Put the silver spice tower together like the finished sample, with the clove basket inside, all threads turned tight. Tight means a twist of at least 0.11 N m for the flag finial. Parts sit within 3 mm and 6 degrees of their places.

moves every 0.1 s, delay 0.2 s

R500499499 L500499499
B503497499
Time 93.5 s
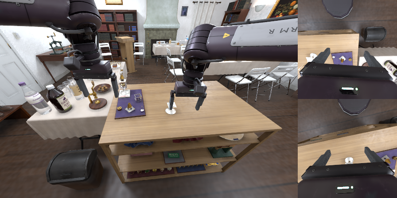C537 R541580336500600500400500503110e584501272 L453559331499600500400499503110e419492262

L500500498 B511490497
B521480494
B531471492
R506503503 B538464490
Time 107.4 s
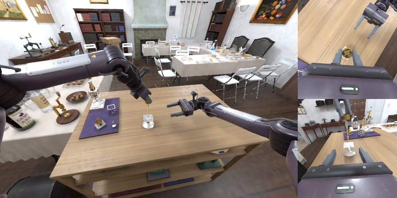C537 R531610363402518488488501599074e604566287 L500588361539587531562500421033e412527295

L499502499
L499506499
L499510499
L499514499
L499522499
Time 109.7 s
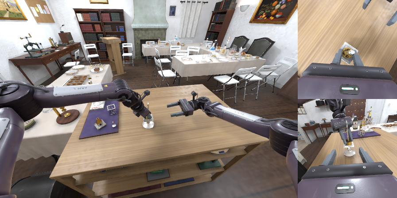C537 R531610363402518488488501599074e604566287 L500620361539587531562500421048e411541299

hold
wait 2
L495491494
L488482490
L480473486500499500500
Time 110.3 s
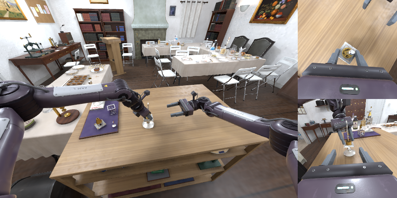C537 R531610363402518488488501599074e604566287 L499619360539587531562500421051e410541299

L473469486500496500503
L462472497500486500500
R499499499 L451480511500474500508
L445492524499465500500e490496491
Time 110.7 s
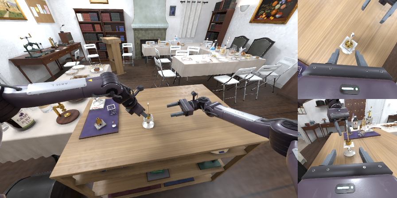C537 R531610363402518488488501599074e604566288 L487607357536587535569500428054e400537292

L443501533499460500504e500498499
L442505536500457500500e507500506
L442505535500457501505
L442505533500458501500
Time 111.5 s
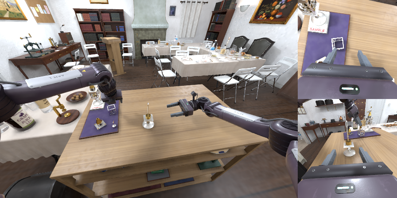C537 R531610363402518488488501599074e604566287 L439610383484587546594500533068e403538294

L482516506500497500500
L491508502
hold
hold
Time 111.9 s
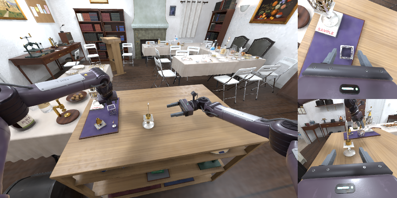C537 R531610363402518488488501599074e604566287 L430617387479587544591500542068e404542295

hold
hold
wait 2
L501499499
hold
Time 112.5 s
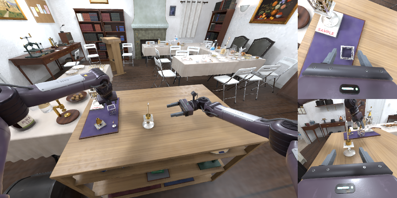C537 R531610363402518488488501599074e604566287 L430617387479587545591500542068e404542295

hold
hold
L499507499500499500500
L499514499
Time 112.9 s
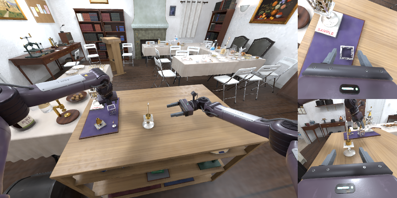C537 R531610363402518488488501599074e604566287 L431617387479587545591500542068e404542295

L499520500e506507505
L499522500501499500500
L500518499
L500512498500500500500
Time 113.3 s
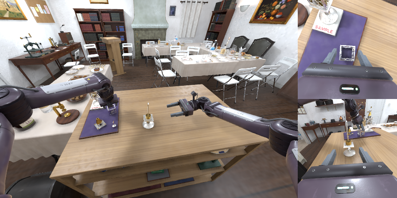C537 R531610363402518488488501599074e604566287 L430625388479587545590500543068e405544297

L500506498
L500501499
hold
hold
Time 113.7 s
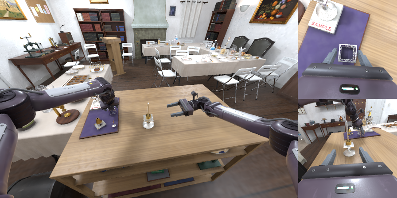C537 R531610363402518488488501599074e604566287 L430628388478587545590500543068e405546297

L500499499500500500478
hold
hold
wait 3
L500497498
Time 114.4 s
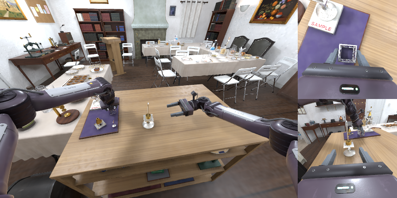C537 R531610363402518488488501599074e604566287 L430628388478587544590500543052e405546297

L500490498500500500493
L500480499
L500468499
L501459498500501500500
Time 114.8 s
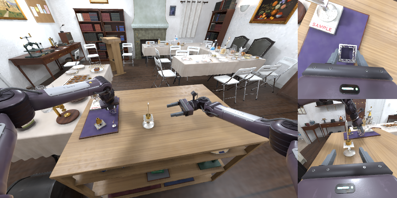C537 R531610363402518488488501599074e604566287 L430624388478587545590500543052e405544296

L507454496500506500500
L516454494500512500500
L529460490500522500500
L542466485500532500500e493485489
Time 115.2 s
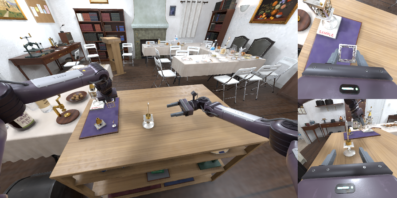C537 R531610363402518488488501599074e604566287 L434606387483587546594500534052e404537294

L549471482500538500500e493488490
L553474481500541499500e496492494
L554476480500542499500e500493497
L554476479500542500500
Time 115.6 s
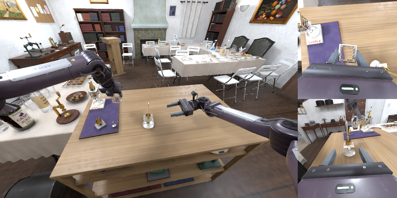C537 R531610363402518488488501599074e604566287 L454593380509587548598500481052e400531289

L555475478500542500500
L554475477500542499500
L553475476500543499500
L550478476500541499500
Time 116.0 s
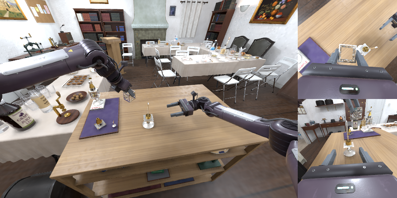C537 R531610363402518488488501599074e604566287 L478582371536587533567500426052e404527290

L545487479500536499500
L537498482500529500500
L522508488500517500500
L509512494
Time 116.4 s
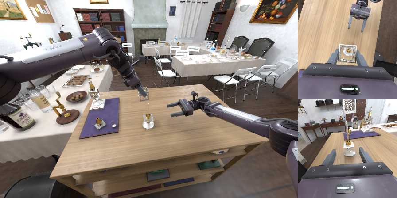C537 R531610363402518488488501599074e604566287 L498577362548587509519500402052e416523295

L501508498500501499500
hold
L498500498
hold
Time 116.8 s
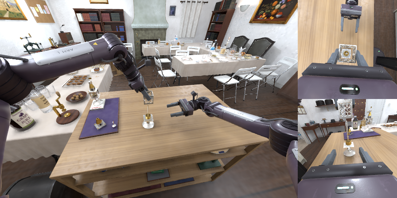C537 R531610363402518488488501599074e604566287 L500580361549587506513500401052e417524296

L500501499
L499507499
L499516499
L499526499
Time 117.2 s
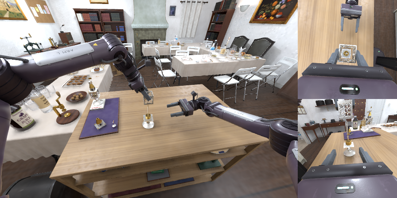C537 R531610363402518488488501599074e604566287 L500582361549587506513500401052e416525296

L499533498
L499537498
L499538499e500515506
L499538499
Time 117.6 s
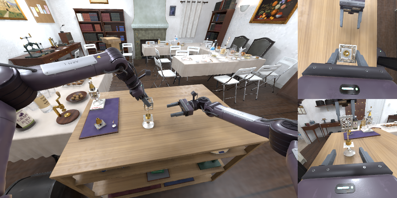C537 R531610363402518488488501599074e604566287 L500596360549587506513500401052e415532298

L499534498
L499526498
L499517499
L499510499
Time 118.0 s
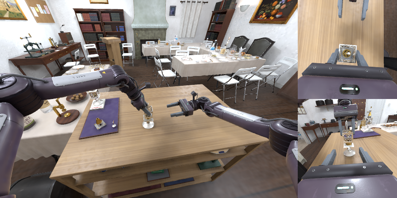C537 R531610363402518488488501599074e604566287 L500611360549587506513500401052e414538300

L500506498
L500503498
hold
hold
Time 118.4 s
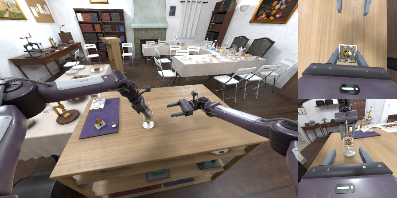C537 R531610363402518488488501599074e604566287 L500615360549587506513500401052e414540300

hold
hold
L498500499
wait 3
L499500499500501500517
hold
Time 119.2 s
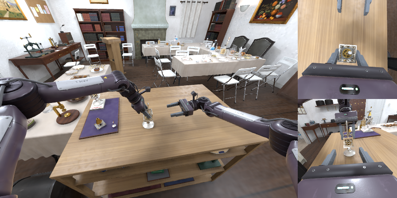C537 R531610363402518488488501599074e604566287 L500615361549587507513500401052e414540300

hold
hold
hold
hold
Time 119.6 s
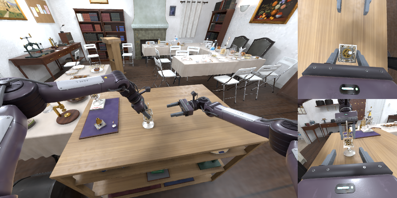C537 R531610363402518488488501599074e604566287 L500615361549587506512500401069e414540300

hold
hold
L493492497
L486484497
L479476496500499500500
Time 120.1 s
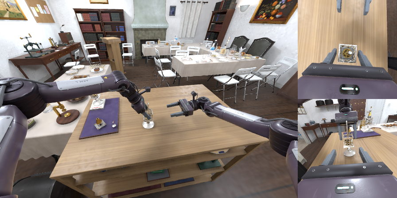C537 R531610363402518488488501599074e604566287 L499614360549587506512500401069e413539300

L472471495
L464473495500496500500
L456480496500492500503
L449492497500487500500
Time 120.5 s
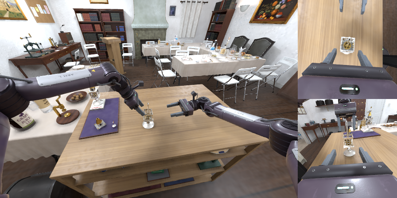C537 R531610363402518488488501599074e604566287 L487603359549587508516500401069e404535294

L444502498500484500500
L441508498500482500500
L441509498500481500505
L442509497499481500500e476510472
